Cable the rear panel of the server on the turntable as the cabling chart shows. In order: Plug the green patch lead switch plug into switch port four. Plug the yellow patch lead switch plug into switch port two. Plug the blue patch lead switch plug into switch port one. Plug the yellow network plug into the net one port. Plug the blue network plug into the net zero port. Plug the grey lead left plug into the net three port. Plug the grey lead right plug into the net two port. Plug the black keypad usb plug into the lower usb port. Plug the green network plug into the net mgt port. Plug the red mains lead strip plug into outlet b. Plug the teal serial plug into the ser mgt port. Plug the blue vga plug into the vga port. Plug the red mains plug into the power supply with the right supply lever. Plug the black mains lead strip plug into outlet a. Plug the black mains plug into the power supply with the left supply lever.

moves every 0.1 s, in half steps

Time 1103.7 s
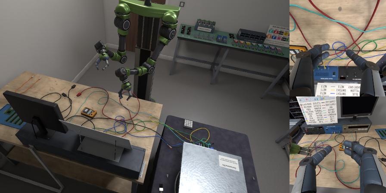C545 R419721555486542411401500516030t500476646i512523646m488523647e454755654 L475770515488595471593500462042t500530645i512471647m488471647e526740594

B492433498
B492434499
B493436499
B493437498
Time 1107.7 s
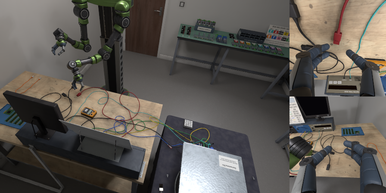C545 R313722599484543411402500518030t500476646i512523646m488523647e350755698 L361789554489595472593500464042t500530645i512471647m488471647e416736633

hold
hold
hold
L503518506500506500500
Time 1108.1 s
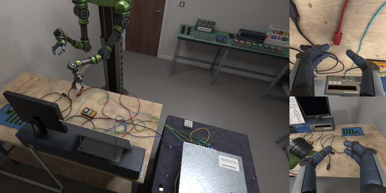C545 R313721599484542411402500518030t500476646i512523646m488523647e350755698 L361790554489595471593500464042t500530645i512471647m488471647e416736633

L505538511500510500500
L508556517500514500500
L508560517500514502500
L506554513
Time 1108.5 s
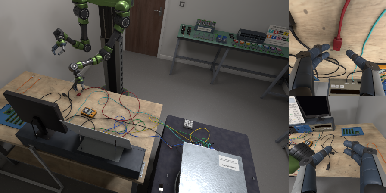C545 R313721599484542411402500518030t500476646i512523646m488523647e350755698 L362798555487595472591500459042t500530645i512471647m488471647e418738635

L503542510
L502530504500502500500
L502524502
L502518502
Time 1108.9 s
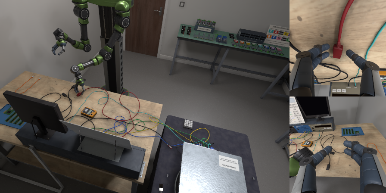C545 R313721599484542411402500518030t500476646i512523646m488523647e350755698 L362804556486595472590500457042t500530645i512471647m488471647e418738636

L502512502
L502506502
hold
hold
hold
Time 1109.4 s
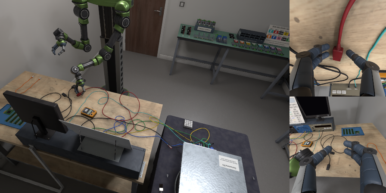C545 R313721599484542411402500518030t500476646i512523646m488523647e350755698 L362805556486595472590500457042t500530645i512471646m488471647e418738635

Lt500496500i500505500m500505500
hold
Lt500496500m500505500
Lt500496500i500505500m500505500
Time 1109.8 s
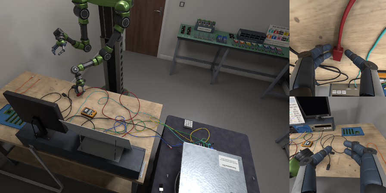C545 R313721599484542411402500518030t500476646i512523646m488523647e350755698 L362805556486595472590500457033t500526645i512476646m488476647e418738635

Lt500496500i500505500m500505500
Lt500496500i500505500m500505500
Lt500496500i500505500m500505500
Lt500496500i500505500m500505500
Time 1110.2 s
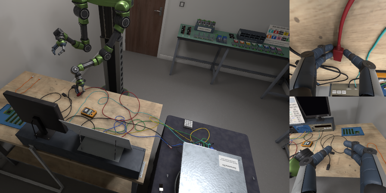C545 R313721599484542411402500518030t500476646i512523646m488523647e350755698 L362805556486595472590500457024t500522645i512480647m488481647e418738635

Lt500501500i500505500m500500499
Lt500494498i500504498m500505498
Lt500481492i500513495m500515494
Lt500469484i500522490m500524490
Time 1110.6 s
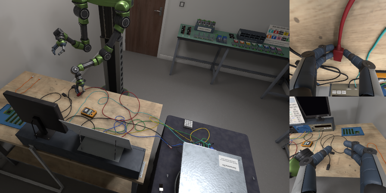C545 R313721599484542411402500518030t500476646i512523646m488523647e350755698 L362806556486595472590500457021t500520644i512482646m488482646e418738635

Lt500468483i500525489m500526489
hold
Lt500475488i500521491m500522491
Lt500479491i500518493m500519493
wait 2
L501468496
L501434488
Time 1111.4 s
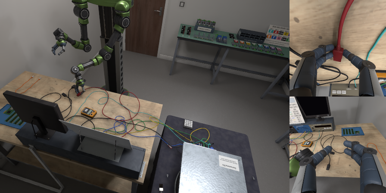C545 R313721599484542411402500518030t500476646i512523646m488523647e350755698 L362805556487595472590500457020t500519644i512482646m488482646e418738635

L501400478498500502500
L510378470496498502500
L537370459487492506500
L566368449475488511500t500477490i500519492m500520492
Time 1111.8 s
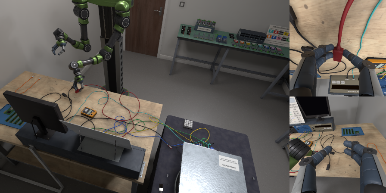C545 R313721599484542411402500518030t500476646i512523646m488523647e350755698 L363788552485594470591501458020t500519644i512482646m488482646e419738634

L596374444462486515500t500474488i500522491m500523491
L614380444452486516500t500472486i500524489m500525489
L629386450443490515500t500470484i500525488m500526488
L632392458439494514500t500470485
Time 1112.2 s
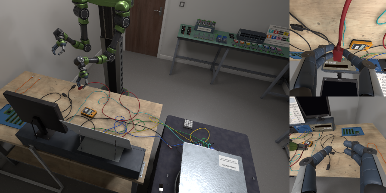C545 R313721599484542411402500518030t500476646i512523646m488523647e350755698 L378769542481584449593499464020t500519644i512482646m488482646e429744639

L619408471445496511500
L597424484455498508500
L564452492470500504500
L534474498482500502500
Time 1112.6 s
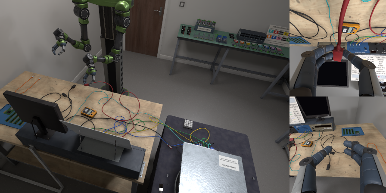C545 R313721599484542411402500518030t500476646i512523646m488523647e350755698 L393756538478568430594496466020t500519644i512483646m488482646e440750647

Lt500475489i500521491m500522491
Lt500479492i500518493m500519493
hold
Lt500479491
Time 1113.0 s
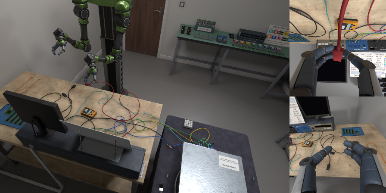C545 R313721599484543411402500518030t500476646i512523646m488523647e350755698 L396754538478564427594494466020t500520644i512483646m488482646e442751648

hold
B501503500
B502507500
B503512500
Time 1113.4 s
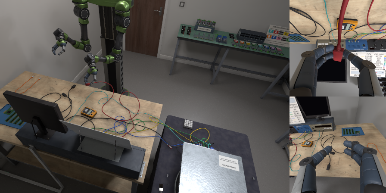C545 R314721599484542411402501518030t500476646i512523646m488523647e351755698 L397754537478564427594494466020t500520644i512483646m488482646e443751647

B503517501
B505523501
B506528501
B507532500
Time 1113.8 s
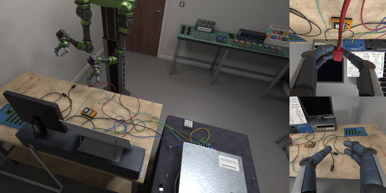C545 R323721594484542411402500518030t500476646i512523646m488523647e359755693 L406754533478564427594494466020t500520644i512483646m488482646e451751643

B508536501
B509541501
B510545501
B511549501
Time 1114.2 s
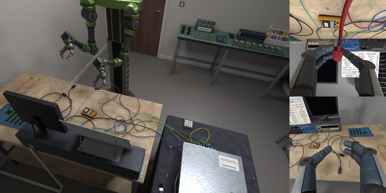C545 R338722585484542411402501518030t500476646i512523646m488523647e375755684 L421754524478564427594494467020t500520644i512483646m488482646e467751635

B512553502
B512557502
B513560501
B514562501
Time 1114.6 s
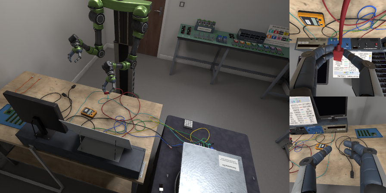C545 R361721573485542411401500517030t500476646i512523646m488523647e396755672 L444754512478564427594494467020t500520644i512483646m488482646e489751623

B514565502
B514567502
B515569502
Lt500475489i500520492m500521491 B516571502
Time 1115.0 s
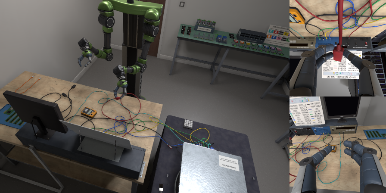C545 R387721559485542411401500517030t500476646i512523646m488523647e422755658 L471754498479564426594494468020t500520644i512483646m488483646e515751610

Lt500472486i500522490m500523489 B516573502
Lt500469484i500525489m500526488 B516574502
B516574502
B517574502
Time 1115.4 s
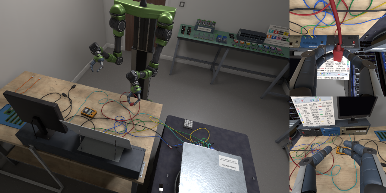C545 R417721543486543411401500516030t500476646i512523646m488523647e451755643 L501754483479564426595494468020t500520644i512483646m488483646e544751595

B517574502
B516573502
B515572502
B516571502
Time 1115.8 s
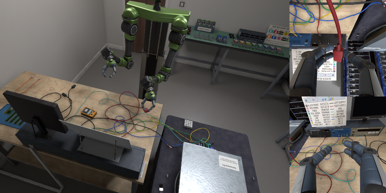C545 R446721527486543411401500515030t500476646i512523646m488523647e480755628 L530755468479564426595494469020t500520644i512483646m488483646e573751580

B516570502
B515568502
B514566501
B514563501
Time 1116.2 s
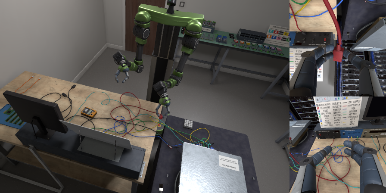C545 R470721515487543411401500515030t500476646i512523646m488523647e506755614 L555755456480564426595495469020t500520644i512483646m488483646e600751566

B513560502
B512557502
B512554501
B511550501
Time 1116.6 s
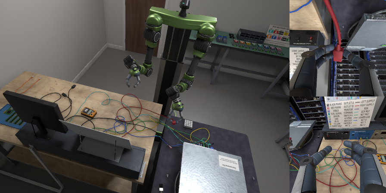C545 R497721501487542410401500515030t500476646i512523646m488523647e529755602 L582754443480564426595495470020t500520644i512483646m488483646e623751555

B510546501
B509542501
B509538501
B507533501
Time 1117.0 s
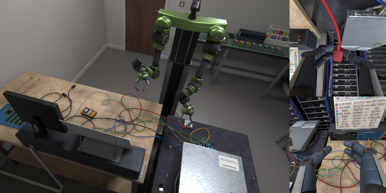C545 R514721493487543410401500514030t500476646i512523646m488523647e546755593 L599754434480564426595495470020t500520644i512483646m488483646e640751547

B506528501
B505523501
L499496504500500498500 B504519501
B503514500
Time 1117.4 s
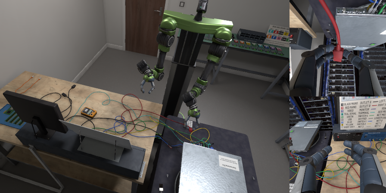C545 R524721487487543410401500514030t500476646i512523646m488523647e556755588 L609754429481564426595495470020t500520644i512483646m488483646e650751542

B502508500
L498498502
hold
hold
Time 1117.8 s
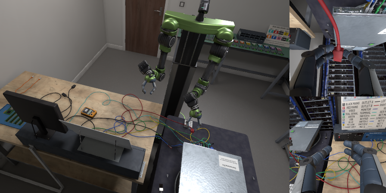C545 R526721487488543410401500514030t500476646i512523646m488523647e558755587 L611754428481564426595494470020t500520644i512483646m488483646e652751541

hold
hold
hold
hold
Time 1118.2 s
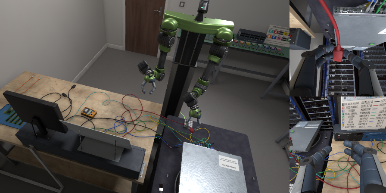C545 R525721487488542410401500514030t500476646i512523646m488523647e558755587 L611754429481564426595494470020t500520644i512483646m488483646e651751541

hold
hold
hold
hold
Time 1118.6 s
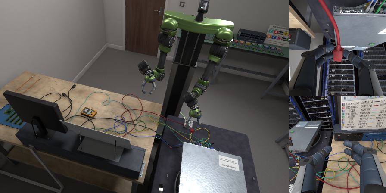C545 R525721487488542410401500514030t500476646i512523646m488523647e558755587 L611754429481564426595494470020t500520644i512483646m488483646e651751541

hold
hold
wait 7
R515514488508494497500t500505500i500496500m500495500 L512502501500498500500
R531530470519488494500 L524506499502496502500
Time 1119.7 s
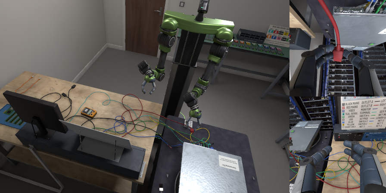C545 R526722486488543411401501513028t500477646i512522646m488523647e557755587 L611754429481564426595494470020t500520644i512483646m488483646e651751541

R552552445539480489500t500505500i500496500m500495500 L542514497504494503500
R567568425557474485500t500505500i500496500m500495500 L556520495505490505500
R581576409571476485500t500505500i500496500m500495500 L572524493508490503500
R592578400579482486500t500505500i500496500m500495500 L582528494510490503500
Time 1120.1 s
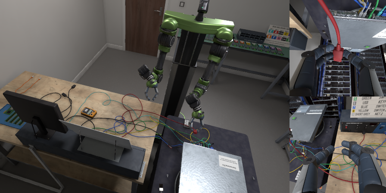C545 R535732476502565424400506502015t500484646i512517646m488516647e551753575 L618757428483566427597497475020t500520644i512483646m488483646e654751542

R602574397580496492500t500505500i500496500m500494500 L594532492512490501500
R610570394578508496500t500505500i500496501m500495500 L600534494516492498500
R616566395571522503500t500505500i500496501m500494500 L606534493518494496500
R620564394563536508500t500506500i500495500m500494500 L610536494521498493500
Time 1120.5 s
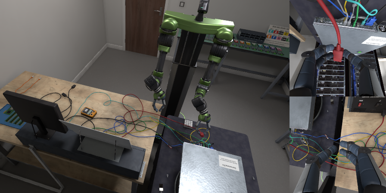C545 R551745460504591458400507506004t500490646i512513647m488510647e550746552 L633763426486572432598499479020t500520644i512483646m488483646e658752542

R622566396550548514500i500494500m500494500 L612538494523500491500
R620568396539556519500i500494500 L614542494527502489500t500472487i500524490m500523490
R618574397521560524500i500497500m500499500 L616544494529504488500t500475489i500521491m500521491
R614576397507562527500t500508496i500494497m500494497 L620546493531508490500t500479491i500518492m500518493
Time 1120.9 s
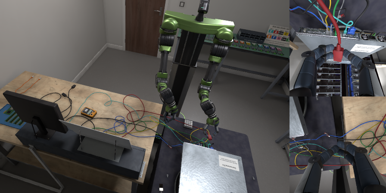C545 R569756444488598484406494534000t500494646i512507647m488505647e561738537 L651770425490581442597497478020t500520644i512483646m488483646e662752541

R610580398490560531500t500513493i500491495m500489495 L624546495535510492500
R609582400476554531500t500522486i500483491m500481490 L628548494537512493500
R609584402461544529500 L632550496540514497500
R612582408453532524500t500513493i500490495m500488494 L634552495542516501500
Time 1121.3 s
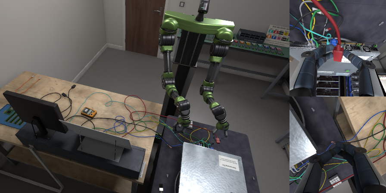C545 R586769427467593485423483562000t500500643i512503645m488502646e574732530 L671778424489591460596499471020t500520644i512483646m488483646e666751535

R617578417446518517500t500506497i500496498m500494497 L634552495545518507500t500476489i500521491m500520491
R618572431445506509500t500499500i500501500m500499499 L626550492544518511500t500473487i500523490m500523490
R597558454456500503500t500498501i500502501m500501500 L592550481532514512500t500470485i500526488m500525489
R567538472472496499500 L557546469519508508500
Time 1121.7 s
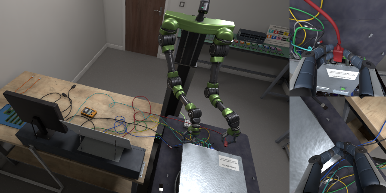C545 R604781415458584465430495571000t500497644i512505646m488504646e585727528 L691787423482597484593511464020t500520644i512483646m488483646e674746524

R535520488 L521540461
R512510497 L502530464
R502514502
R498524502498500498500 L495506489
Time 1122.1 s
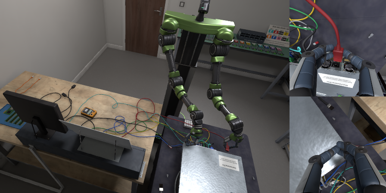C545 R609784413459582460429499570000t500497644i512506646m488504646e587726528 L693793417480597488592514463020t500520644i512483646m488483646e676742517

R498530502
R498530502t500499500 L498498500500502500500
R499528504
R497532506 L498498500
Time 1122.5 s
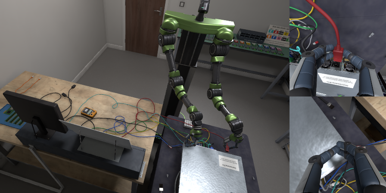C545 R609786413459581459429500570000t500497644i512506646m488505645e588725527 L693793417480597488592514463020t500520644i512483646m488483646e676741516

R497534504
hold
Ri500499500
Rm500500502
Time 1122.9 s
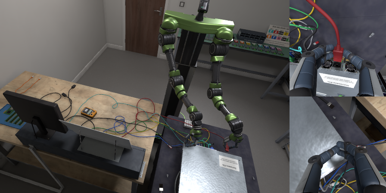C545 R609787413460582458429501570000t500496644i512506646m488504644e588724526 L693793417480597488592514462020t500520644i512483646m488483646e676741516

hold
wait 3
L500504496
L497504494
hold
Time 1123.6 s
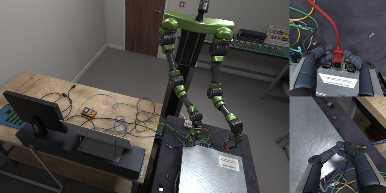C545 R609787413460582459429500570000t500496644i512505646m488505644e588724526 L693793417480597488592514462020t500520644i512483646m488483646e676741515

hold
hold
hold
R492528503 L495502489
R492526503 L489502479501500496500
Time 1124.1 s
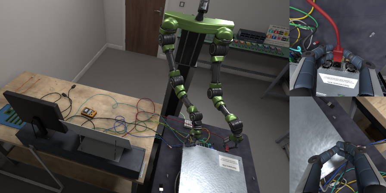C545 R609787413460582459429500570000t500496644i512505646m488505644e588724526 L692793417480597488592514462020t500520644i512483646m488483646e676741515

L486502471
R492526501 L484504472501500494500
L487502475501500494500
L490502481
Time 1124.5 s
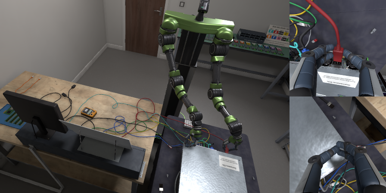C545 R609787413460582459429500570000t500496644i512505646m488505644e588724526 L690794413482598488592512463020t500520644i512483646m488483646e675738511

hold
L497500492
hold
hold
